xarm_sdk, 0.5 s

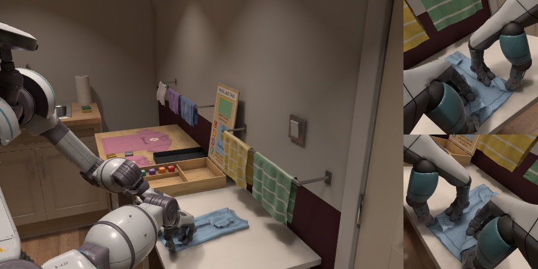R 602 -107 824, -9 16 -98, 74 67 4, 32, tips 21 32 153, 30 84 154, 6 84 154. L 566 -25 823, 5 -16 -99, -100 -4 -5, 32, tips 21 -31 153, 30 -84 155, 6 -84 154. Base. Camera 564 -1111 1543, 12 94 -31, 99 -13 -1
right.set_servo_cartesian([601.6, -106.8, 824.0, 177.7, -10.2, 132.8])
right.set_gripper_position(226)
right.move_thumb(21.4, 31.9, 153.1)
right.move_index(30.0, 84.1, 154.1)
right.move_middle(6.0, 83.8, 153.8)
left.set_servo_cartesian([566.1, -25.0, 823.2, -177.2, -9.5, -88.0])
left.set_gripper_position(230)
left.move_thumb(21.2, -31.4, 152.7)
left.move_index(29.6, -84.1, 154.6)
left.move_middle(5.7, -83.8, 154.2)
base.move(0.0, 0.0, 0.0)

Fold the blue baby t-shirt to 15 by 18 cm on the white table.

right.set_servo_cartesian([607.0, -104.5, 820.9, 177.9, -10.4, 132.7])
right.set_gripper_position(117)
right.move_thumb(21.4, 39.9, 153.1)
right.move_index(30.0, 75.3, 154.8)
right.move_middle(6.1, 76.6, 154.7)
left.set_servo_cartesian([572.6, -22.7, 819.9, -177.5, -9.5, -88.0])
left.set_gripper_position(127)
left.move_thumb(21.4, -38.1, 153.4)
left.move_index(29.7, -74.2, 154.7)
left.move_middle(5.8, -75.7, 154.7)
base.move(-0.1, 0.1, 0.0)
